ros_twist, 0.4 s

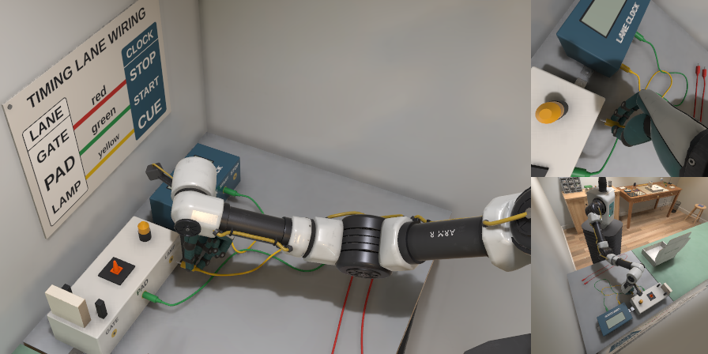R 500 -511 46, 37 33 -87, -64 -59 -49, 5, tips 14 36 124, 24 55 126, 6 56 125, -10 42 56, -22 42 51. Base. Camera 535 331 1052, -15 -72 -68, -98 20 1

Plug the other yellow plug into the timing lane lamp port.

twist: {linear: {x: 0.015, y: -0.013, z: 0.000}, angular: {x: 0.03, y: 0.00, z: -0.07}}
gripper: {position: 0.000}
thumb: {thumb_x: 0.000, thumb_y: 0.000, thumb_z: 0.000}
index: {index_x: 0.000, index_y: 0.000, index_z: 0.000}
middle: {middle_x: 0.000, middle_y: 0.000, middle_z: 0.000}
ring: {ring_x: 0.000, ring_y: 0.000, ring_z: 0.000}
little: {little_x: 0.000, little_y: 0.000, little_z: 0.000}
cmd_vel: {linear: {x: 0.000, y: 0.000}, angular: {z: 0.000}}
